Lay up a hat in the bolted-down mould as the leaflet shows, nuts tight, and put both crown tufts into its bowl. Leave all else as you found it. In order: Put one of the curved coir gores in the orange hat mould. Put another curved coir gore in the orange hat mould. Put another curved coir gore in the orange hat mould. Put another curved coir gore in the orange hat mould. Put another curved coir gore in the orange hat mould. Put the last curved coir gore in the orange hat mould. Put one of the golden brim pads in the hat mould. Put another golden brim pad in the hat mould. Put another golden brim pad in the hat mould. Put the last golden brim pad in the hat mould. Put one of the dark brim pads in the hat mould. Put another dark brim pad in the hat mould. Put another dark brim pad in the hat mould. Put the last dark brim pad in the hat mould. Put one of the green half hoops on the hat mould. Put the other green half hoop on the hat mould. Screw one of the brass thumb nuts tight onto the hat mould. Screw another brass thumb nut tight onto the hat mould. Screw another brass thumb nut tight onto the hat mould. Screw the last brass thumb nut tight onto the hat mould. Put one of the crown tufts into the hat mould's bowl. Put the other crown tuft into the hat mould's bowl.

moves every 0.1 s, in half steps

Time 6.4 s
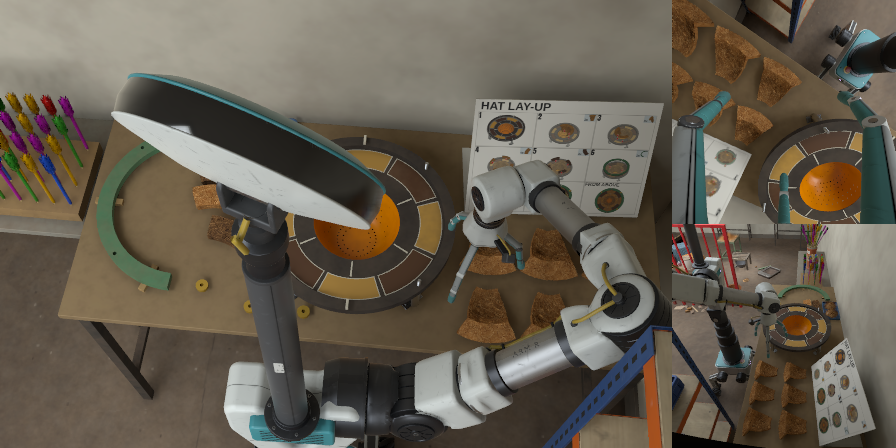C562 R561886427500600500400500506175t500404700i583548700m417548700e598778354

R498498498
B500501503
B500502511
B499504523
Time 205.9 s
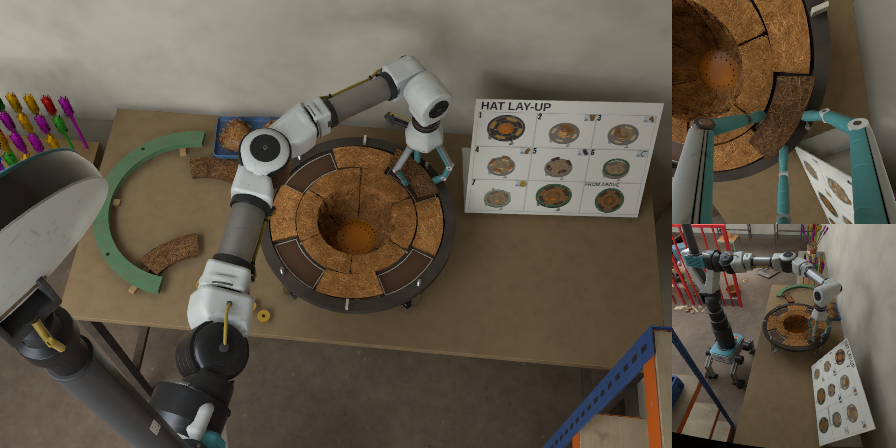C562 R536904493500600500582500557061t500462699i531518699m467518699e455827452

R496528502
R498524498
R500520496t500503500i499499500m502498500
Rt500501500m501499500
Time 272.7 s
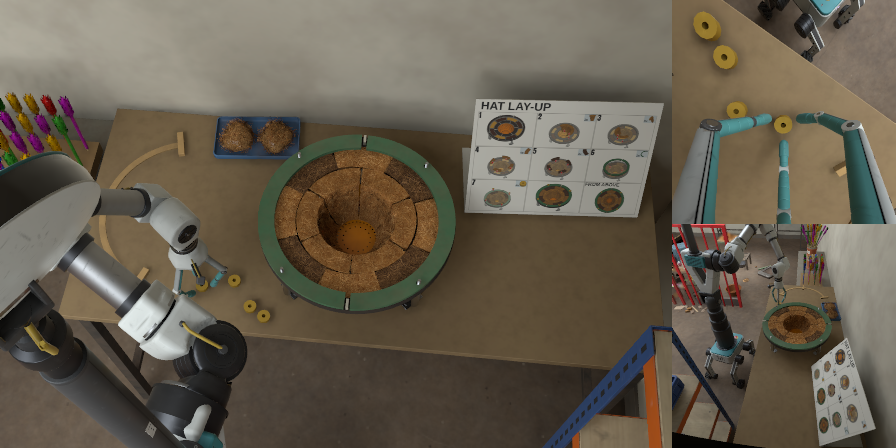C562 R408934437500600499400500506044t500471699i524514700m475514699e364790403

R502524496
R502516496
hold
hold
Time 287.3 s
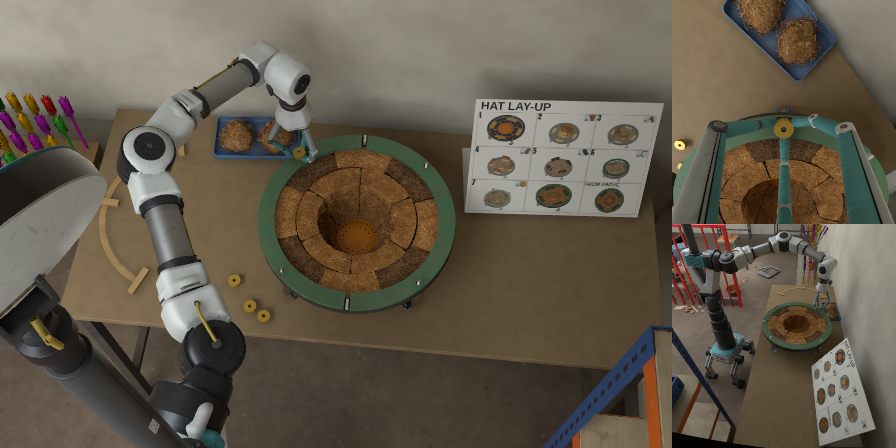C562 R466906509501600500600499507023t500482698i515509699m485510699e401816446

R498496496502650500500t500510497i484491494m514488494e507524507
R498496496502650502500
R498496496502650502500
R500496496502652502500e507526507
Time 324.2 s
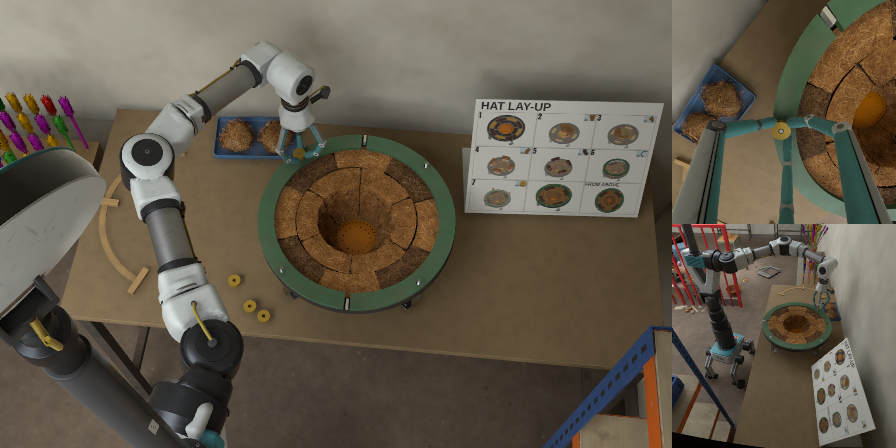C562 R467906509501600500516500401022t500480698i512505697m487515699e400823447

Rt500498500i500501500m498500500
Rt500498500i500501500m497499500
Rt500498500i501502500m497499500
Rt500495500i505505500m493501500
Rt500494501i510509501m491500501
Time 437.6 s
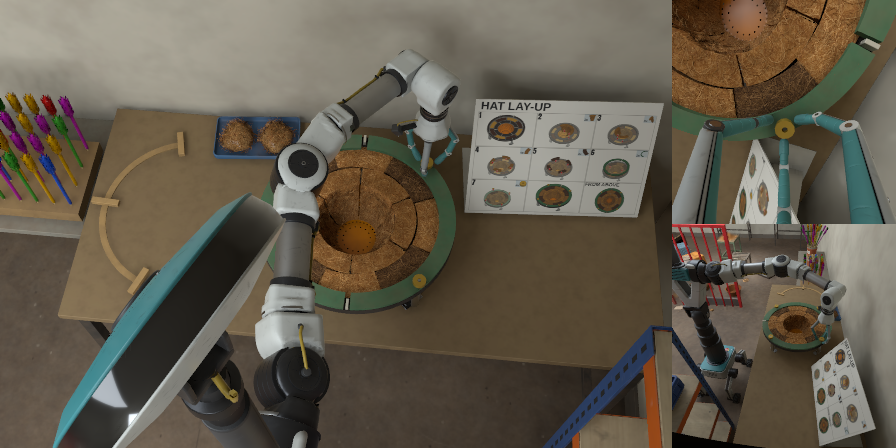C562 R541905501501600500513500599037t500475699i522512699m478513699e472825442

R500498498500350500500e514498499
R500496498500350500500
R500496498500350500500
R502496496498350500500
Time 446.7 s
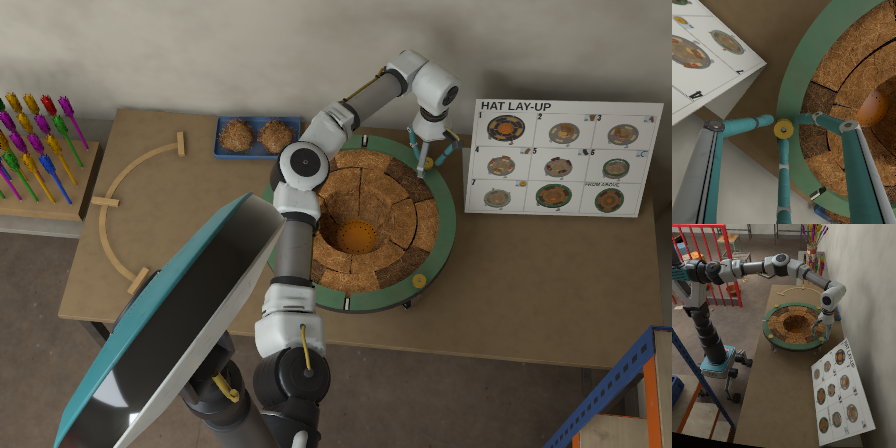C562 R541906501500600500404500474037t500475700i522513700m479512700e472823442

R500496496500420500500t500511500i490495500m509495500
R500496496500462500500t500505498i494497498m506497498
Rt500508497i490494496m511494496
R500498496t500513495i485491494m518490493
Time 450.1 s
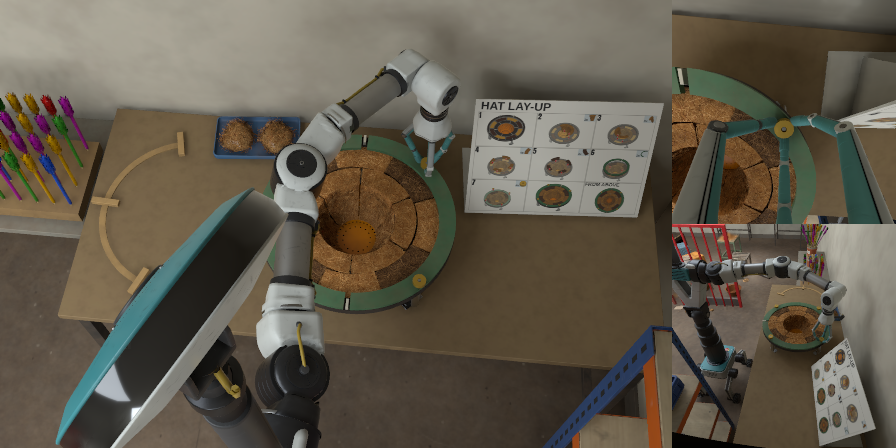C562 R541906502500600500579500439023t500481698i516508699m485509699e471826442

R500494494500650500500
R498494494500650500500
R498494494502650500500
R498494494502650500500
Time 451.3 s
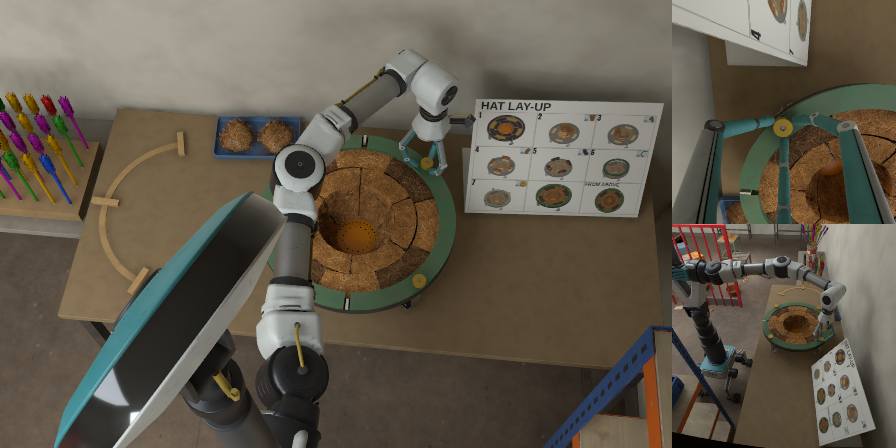C562 R541905501501600500448500414032t500476699i519510699m481511699e471827442

Rt500499500i503502500m497502500
Ri502502500
Rt500499500
R502498496
R502500496
hold
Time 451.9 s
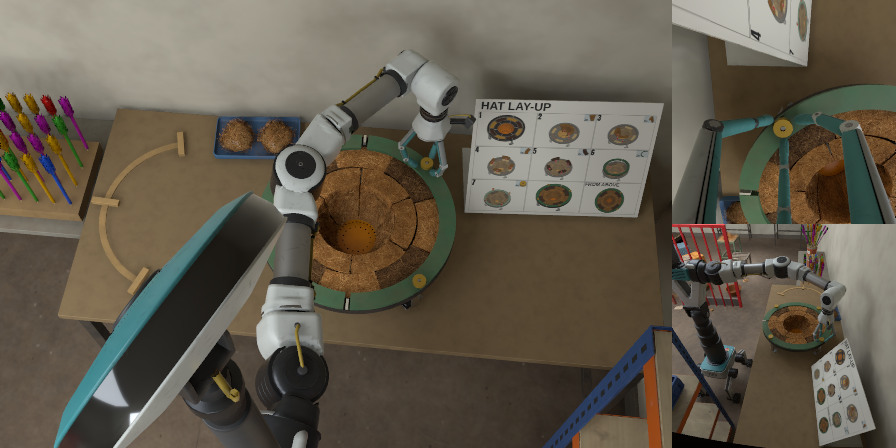C562 R541906501500600500448500414037t500475699i522512699m479513699e471827442

hold
hold
R500496496500452500500
R500496496500402500500
R500496496500366500500
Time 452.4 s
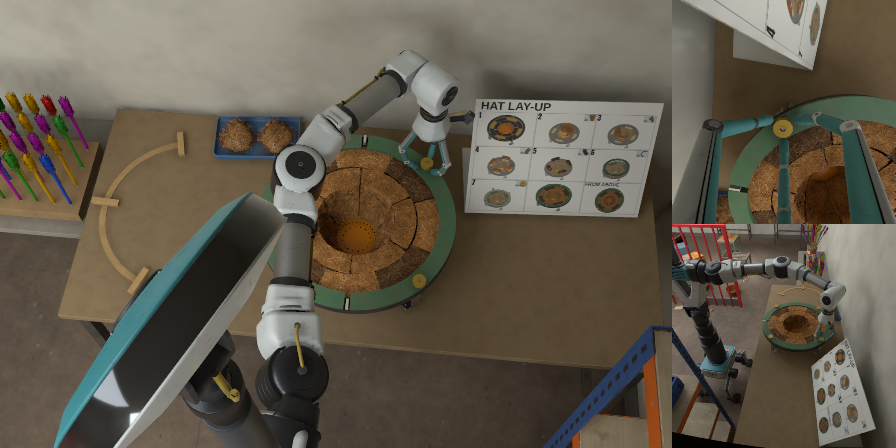C562 R541906501501600500469500405037t500475699i522512699m479513699e471827442

R502498496500354500500
R502498496498350500500
R502498498498350500500
R500498498498350500500e518498499
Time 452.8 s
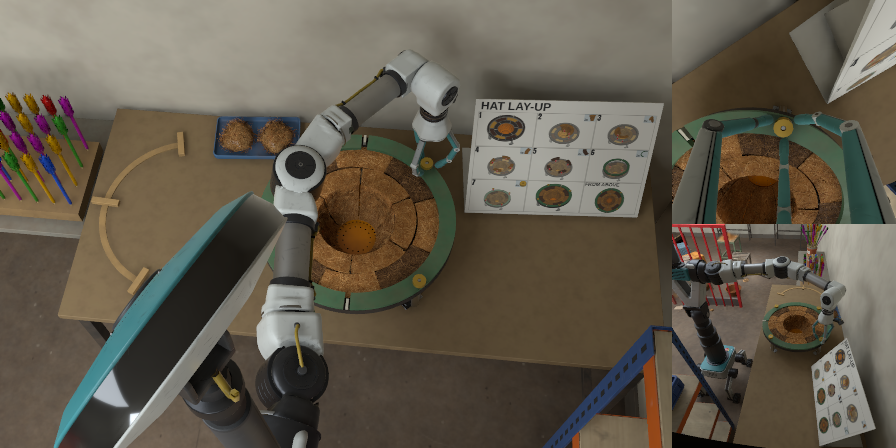C562 R541906501501600500553499415037t500475699i522512699m479513699e471827443

R500496496500350502500
R500496496500350502500
R502496496500350500500
R500498498500350500500
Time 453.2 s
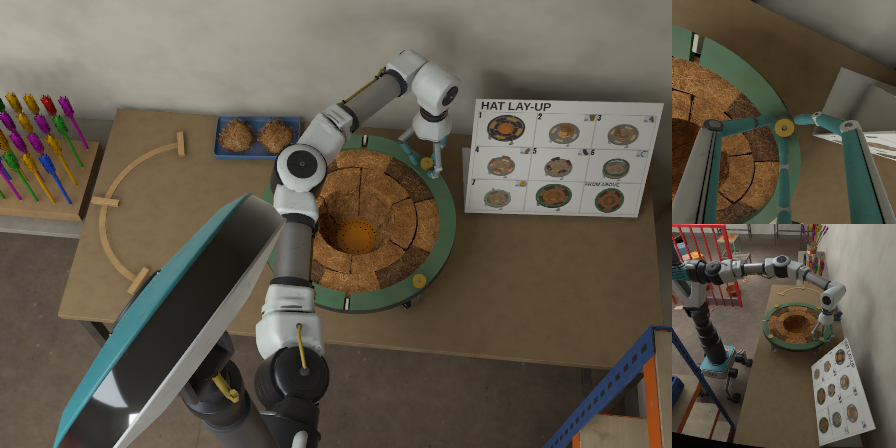C562 R541906501501600500599499487037t500475699i522512699m479513699e472826442

R500498498500348500500
R500498496500348500500
R500498496498350500500e516498499
R500498496498350500500
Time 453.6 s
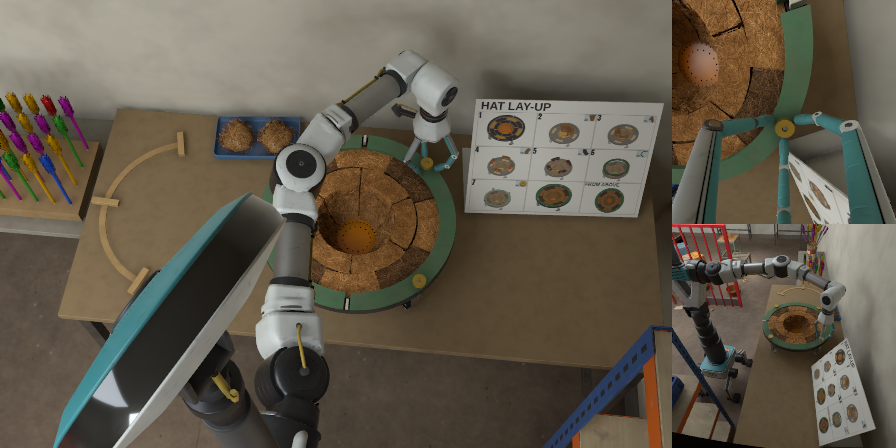C562 R541906501501600500573499569037t500475699i522512699m479513699e471826442

R500496496498350500500
R502496496500350500500
R502496496500350502500
R500498496498350502500
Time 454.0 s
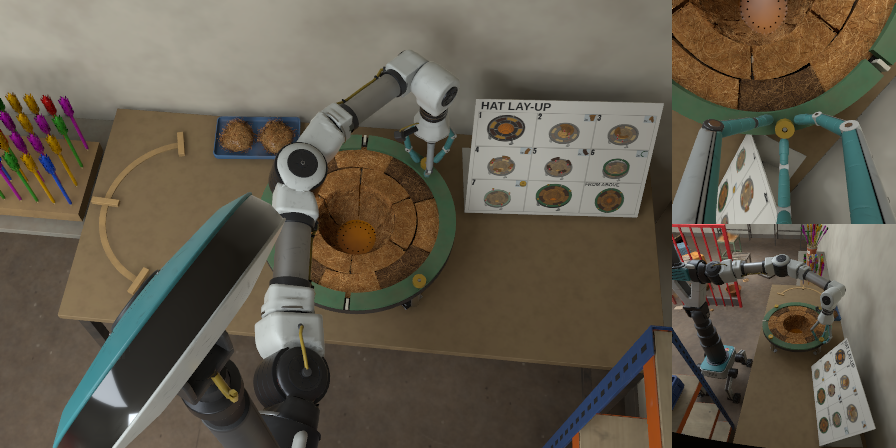C562 R541906501501600500493500600037t500475699i522512699m479513699e472824442

R502498496498350500500
R500498498500348500500e514502499
R500496498500348500500
R500496496500350500500
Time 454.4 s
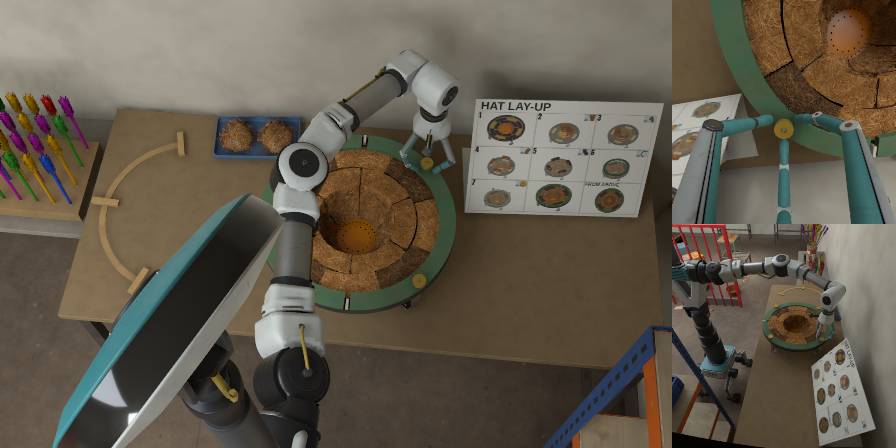C562 R541906501500600500418500557037t500475699i522512699m479513699e472824442

R502496496500350500500
R502498496500350500500
R500498496500358500500t500502500i498500500m502499500e514498499
R500498496500396500500t500507500i494497500m507496500
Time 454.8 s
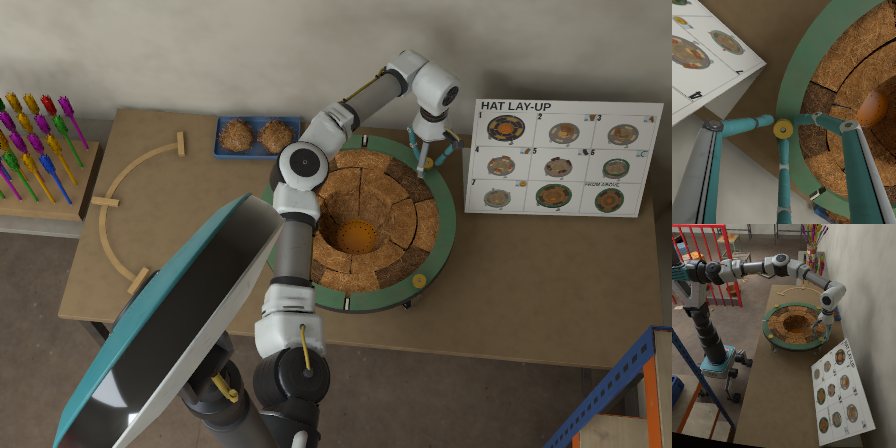C562 R541906501500600500403500474036t500475699i521512699m479512699e472823442

R500496498500442500500t500503500i499500500m501499500
Rt500504499i494496499m506496498
Rt500508498i490494497m511494496
Rt500507498i491495497m510495497
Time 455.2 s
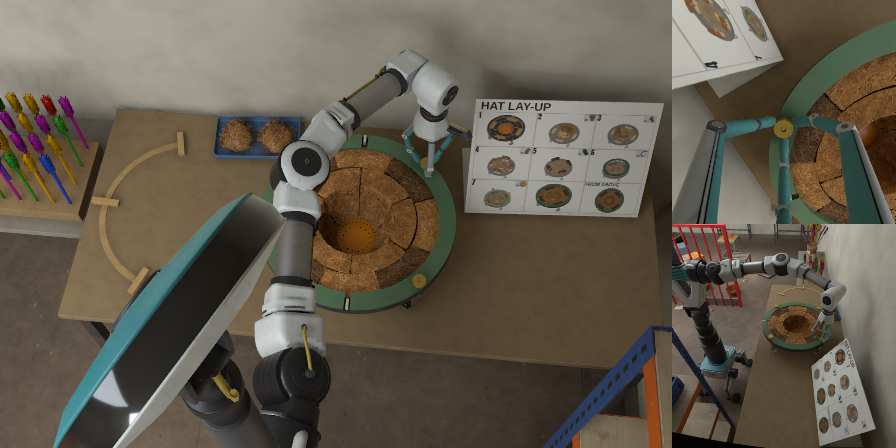C562 R541906501500600500413500451025t500480699i516509698m483510699e473822442

Rt500505499i495497498m507496498
Rt500506499i493496498m509495498
Rt500508498i491495497m511494497
hold
R500498494500508500500m512493496
R500498494500548500500i490494497
R500498494500596500500t500509498
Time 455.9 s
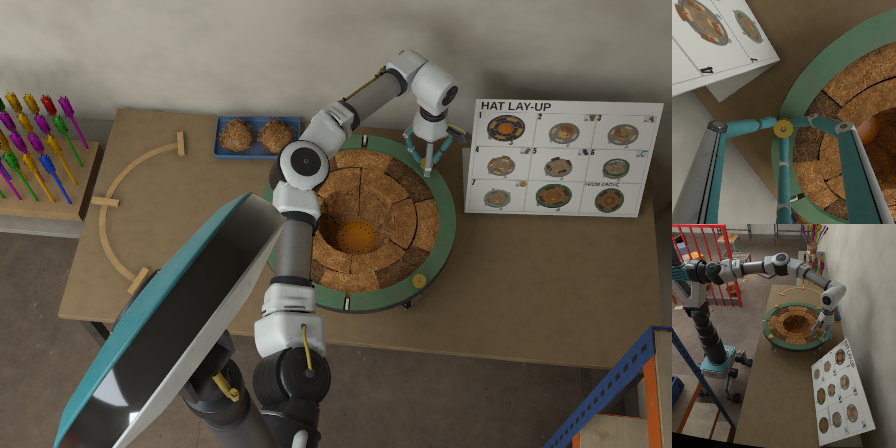C562 R541906501500600500407500464024t500480699i515508698m484509699e472822442

R502498496500632500500t500510497i488494496m513492495
R502498496500646500500t500512496i486493495m515491494
R502498494500650500500
R502496494502652500500m516491494
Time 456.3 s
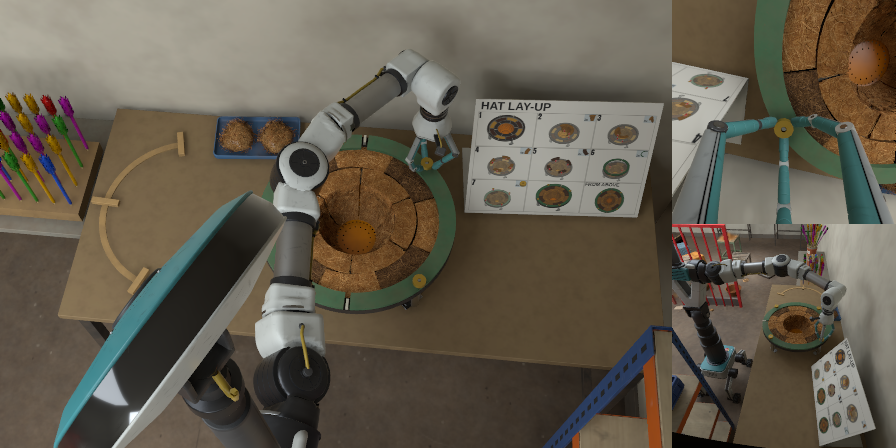C562 R541906501500600500411501545023t500481698i515509698m484509699e472824442

R500496494502652500500e512508501
R500496494500652500500
R500496494500650500500
R500496494500650500500
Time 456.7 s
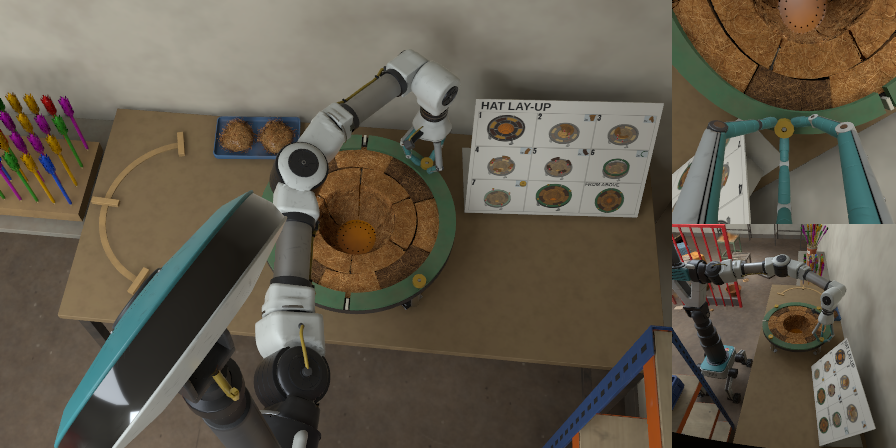C562 R541906501501600500478500598023t500482698i515509698m484510699e472824442

R500496494500652500500
R500496494500652500500
R500496496500652500500e516508499
R500496496502650500500t500509497i485490494m515488494
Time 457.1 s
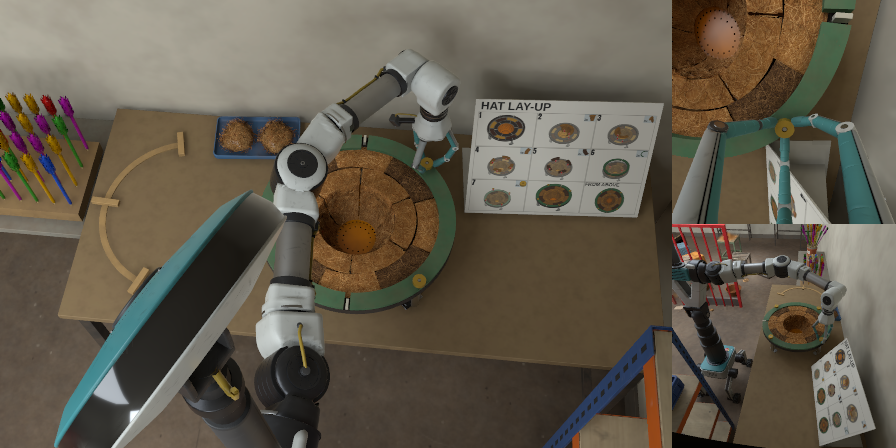C562 R541906501501600499562500578023t500482698i516509698m485510699e472826442

R500496496502650500500
R500496494502650500500
R500496494500652500500i484492494m514489494
R500496496500652500500
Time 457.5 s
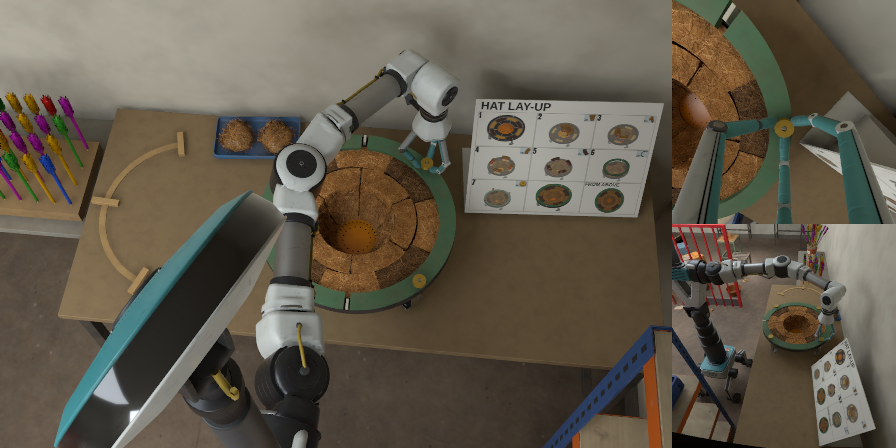C562 R541906501501600500600499501023t500482698i516508698m485510699e471826442

R500496496500652500500
R500496496502650500500e516506501
R500496494502650500500t500506499i489496497m508493497
R500496494502650500500i489497497
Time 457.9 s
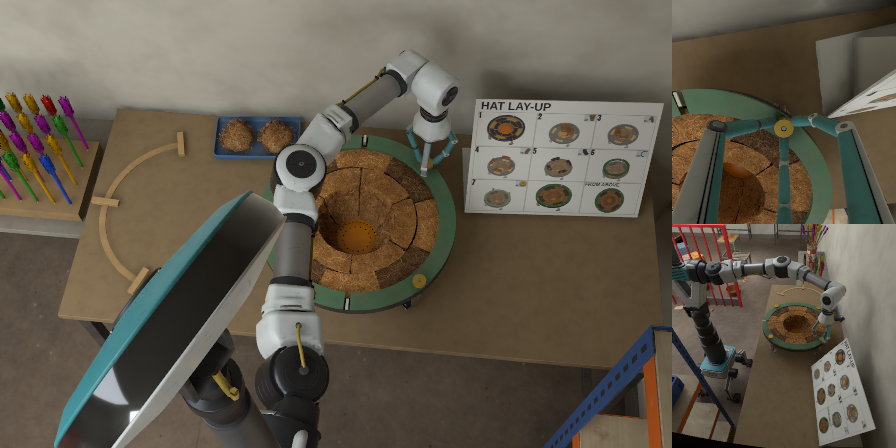C562 R541906501500600500564500423024t500480699i516508698m485509699e471826442

R500496496500650500500
R500496496500650500500t500509497i487496496m510493496
R500496496500652500500t500508498i489497497m508494497
R500496496500644500500t500506499i492498498m506495498
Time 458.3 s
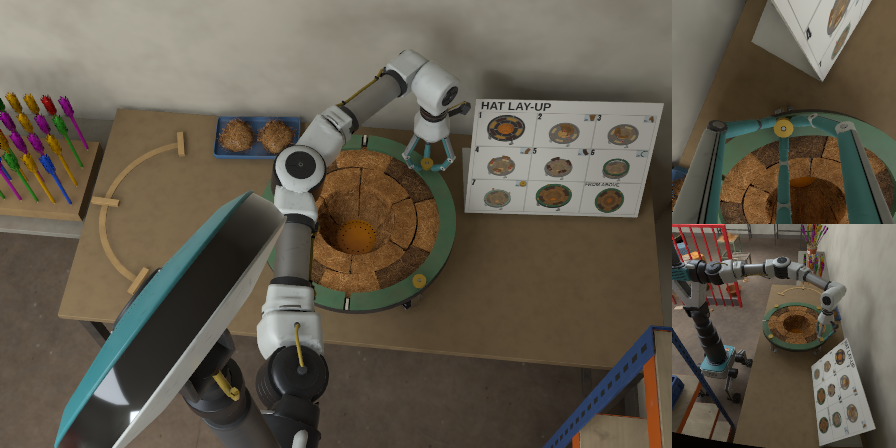C562 R541906501500600500481500402024t500480699i516508698m484509699e471828443

R500496496500604500500t500502499i497499499m502498499
R500496496500558500500t500499500i501500500m500501500
Rt500499500i501501500m499501500
Rt500498500i502501500m499501500
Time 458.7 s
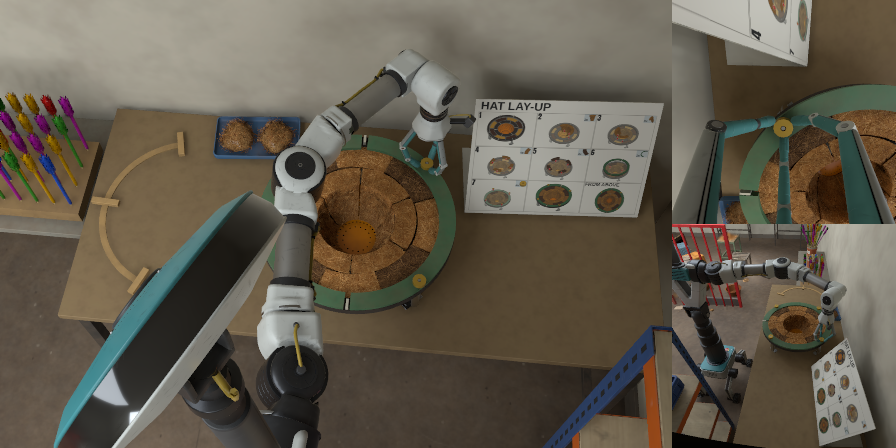C562 R541906501500600500448500414028t500478699i517509699m483510699e471828443

R502498496t500498500i502502500m498501500
R502498496t500498500i502502500m498501500
Ri502502500m497502500
Rt500499500i502502500m497502500
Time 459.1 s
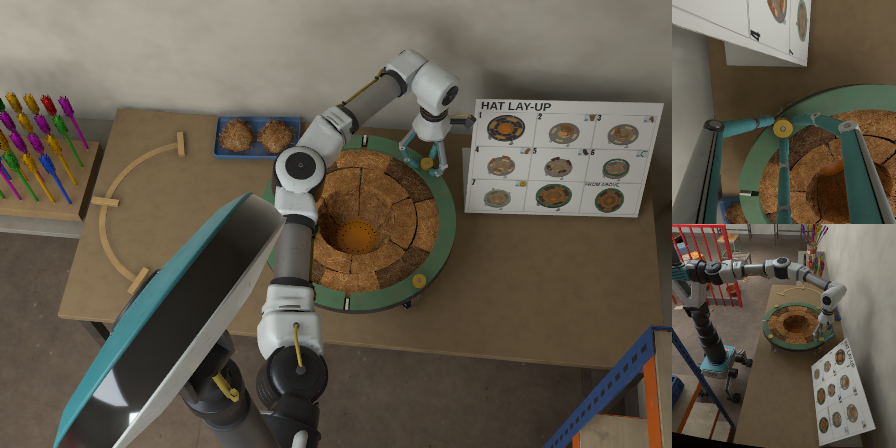C562 R541906501500600500448500415034t500476699i520511699m480512699e472828443

R500498496500474500500e516498499
R500498496500430500500t500499500
R500496496500390500500i501501500m499500500
R502496496500368500500
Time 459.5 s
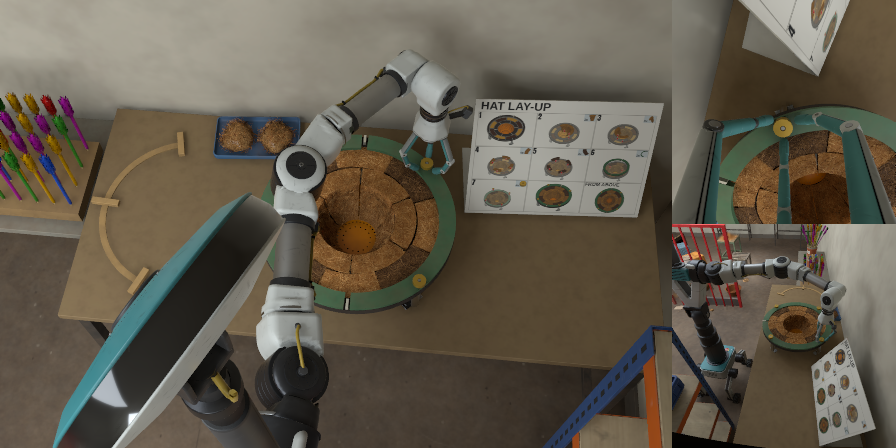C562 R541906501501600500488500401037t500475699i521513699m478512699e471827442

R502496496500362500500
R500498496500360500500
R500498496500360500500
R500498498500358500500e518500501
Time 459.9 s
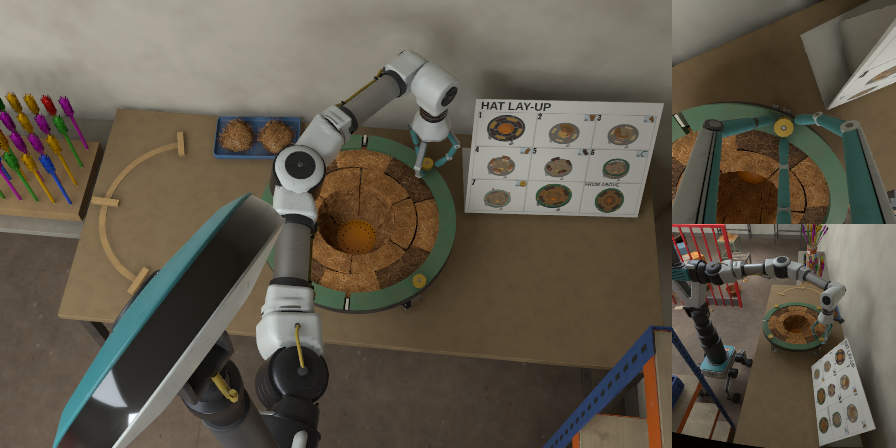C562 R541906501501600500564499423037t500475699i522513699m478512699e471827442

R500496498498358500500
R500496498498358502500
R502496496500358500500
R502498496500358502500
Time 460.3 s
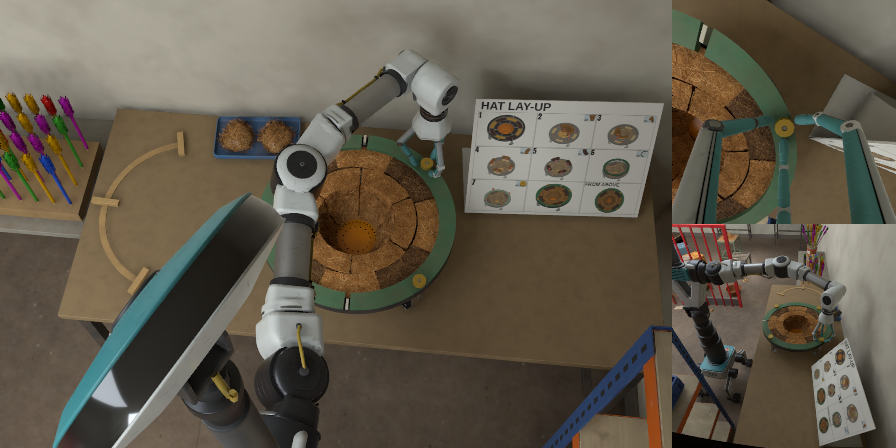C562 R541906501501600500600499497037t500475699i522513699m478512699e472826442

R502498496500358500500
R500498496498358500500e516500499
R500498496500358500500
R500498496500358500500
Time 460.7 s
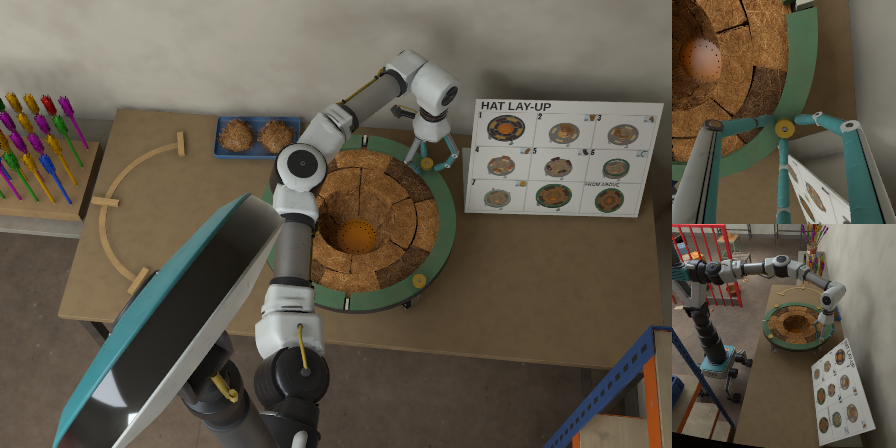C562 R541906501500600500569500572037t500475699i522513699m478512699e472825442

R502496496500360500500
R500496496498360500500
R500496498498358500500
R500498496498358500500e518504501
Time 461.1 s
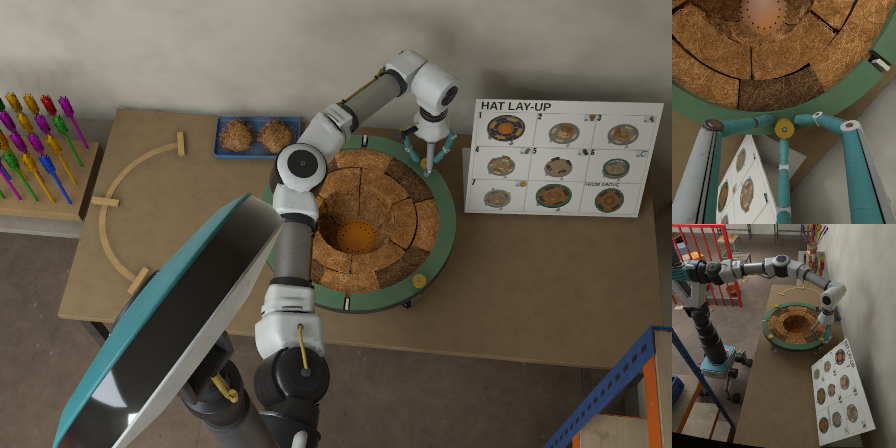C562 R541906501501600500494500600037t500475699i522513699m478512699e472825442

R502498496500358500500
R500498496500358500500
R500496496500358500500
R500496496498358500500e518502501
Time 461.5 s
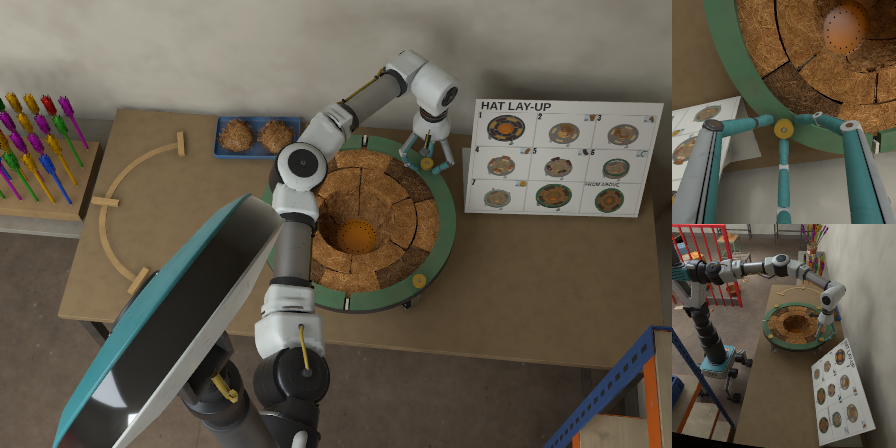C562 R541906501501600500422500562037t500475699i522513699m478512699e472824442

R502498496498382500500t500505500i497498500m504498500
R502498498500426500500t500510500i492495500m509495500
R502498498500464500500t500502500i499499500m501500500
Rt500501499i496498499m505497498
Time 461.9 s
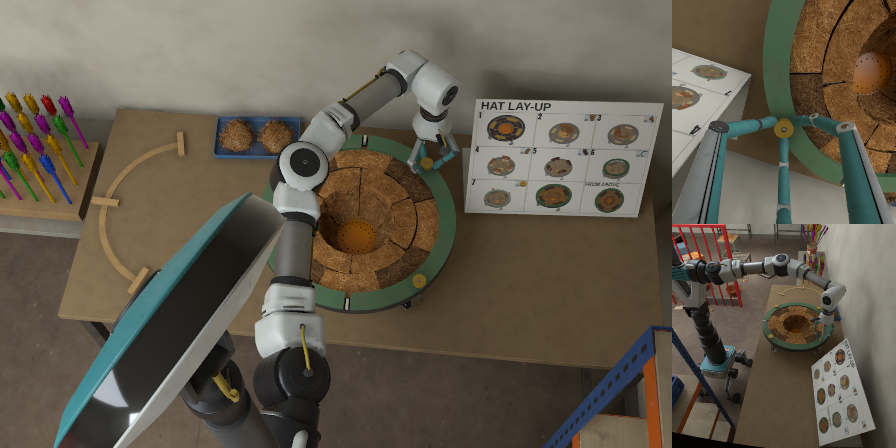C562 R541906501501600500403501523029t500480699i518510699m481511700e472823442

Rt500505497i492496497m510494496
Rt500508498i490494497m512493497
Rt500506499i494496499m509495498
Rt500506499i492495498m510494497
Rt500508498i490494497m512493496
hold
R500498496500526500500
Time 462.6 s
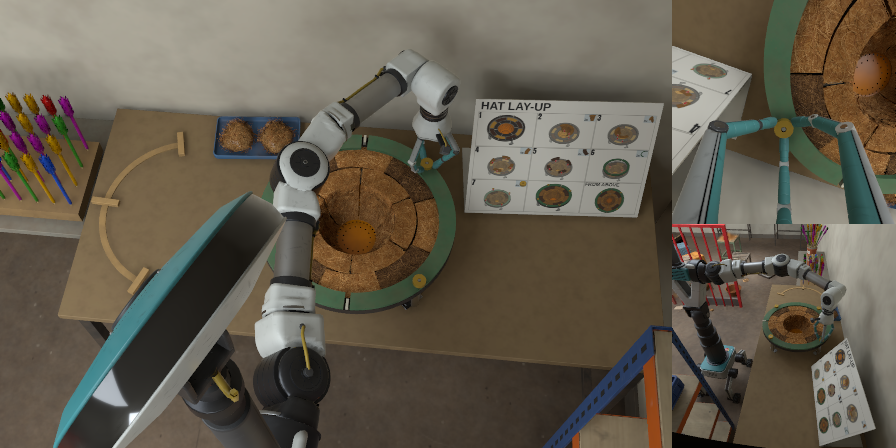C562 R541906501501600500403501523024t500482698i515509699m483510699e472823442

R500498496502570500500t500507498m512492496
R500498496502612500500
R500496494502634500500
R500498494500640500500
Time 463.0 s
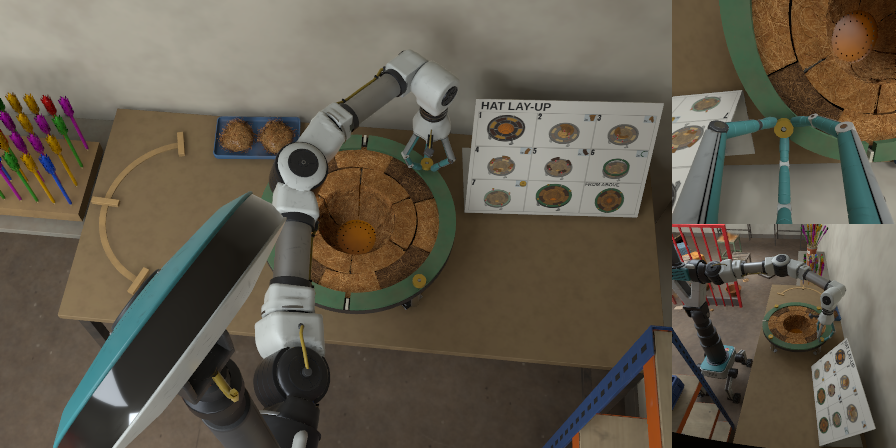C562 R541906501501600500427500569024t500482698i516509699m484510699e472824442

R502498496500642500500e518512501
R502498496500642500500t500509498i488494496m513490495
R502496494502644500500t500510497i486493495m515489494
R502496494502644500500t500511496i485491494m516488493
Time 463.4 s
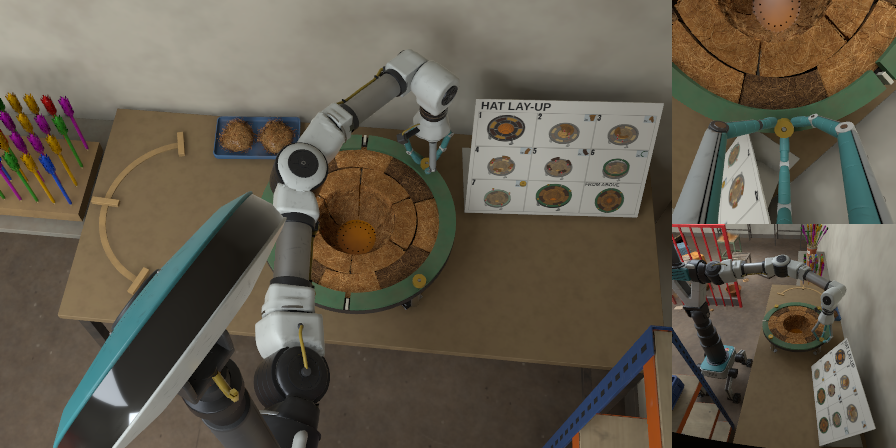C562 R541906501501600500502500600024t500483698i515510699m484510699e472825442

R502496494502644500500
R502496494500642500500t500510497e520506500
R502496494500642500500i484491494m515487494
R500496494500618500500
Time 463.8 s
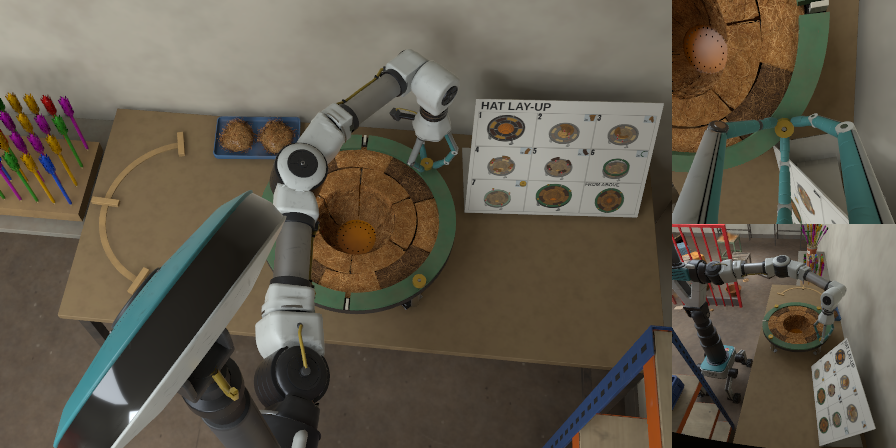C562 R541906501501600500576500565023t500483698i516509699m485511699e472825442

R500496494500574500500
hold
hold
hold
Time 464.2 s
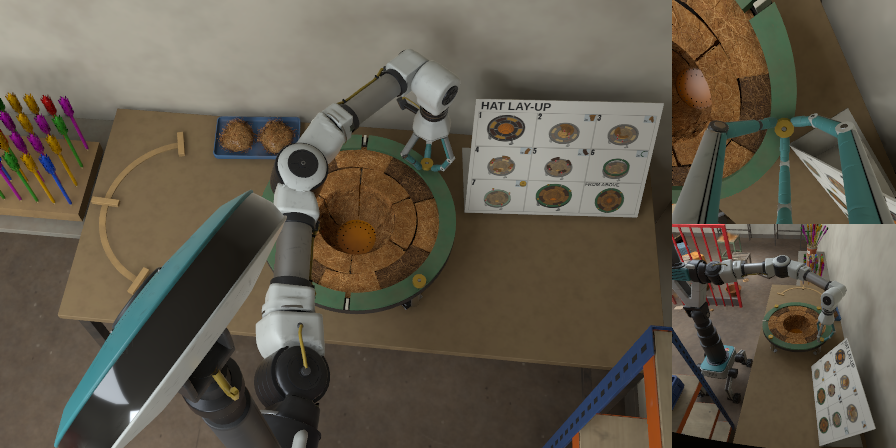C562 R541906501500600500593500537023t500483698i516509699m485510699e472825442

hold
R502496494t500513496i480490492m517485492
R502496496500506500500t500520493i471486488m525480488
R502496496500540500500t500521493i470485487m527479487
